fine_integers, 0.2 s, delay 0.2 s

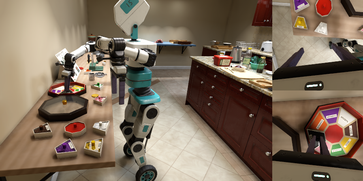R 585 -103 55, 18 -9 -98, -41 -91 1, 18. L 330 500 221, 0 0 -100, 0 -100 0, 128. Base. Camera 545 1302 587, -34 -86 -37, -94 35 4
58483,-10334,5544,30077,-6525,3055,1751,32998,50000,22061,-31413,-2,-2,12800,0,0,0

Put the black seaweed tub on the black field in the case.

58481,-10313,5424,30090,-6534,3090,4450,32991,50011,22057,-31414,-1,-2,12800,-1,0,-3
